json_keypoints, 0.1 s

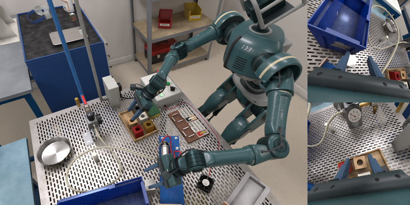R 669 71 98, 64 7 -77, 12 -99 1, 53. L 666 412 102, 71 -20 -68, 3 -95 31, 53. Base. Camera 747 744 892, -19 -66 -73, -96 27 1
{"right": {"points": [592.4, 62.4, 190.1, 664.5, 107.1, 97.7, 672.9, 34.6, 98.1]}, "left": {"points": [580.9, 435.9, 182.7, 667.1, 377.2, 113.0, 664.9, 446.3, 90.2]}, "base": [0.0, 0.0, 0.000]}

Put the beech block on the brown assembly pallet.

{"right": {"points": [592.3, 62.3, 190.0, 664.4, 107.0, 97.6, 672.8, 34.5, 98.0]}, "left": {"points": [587.3, 429.7, 186.2, 662.7, 375.7, 101.8, 666.9, 447.6, 91.0]}}
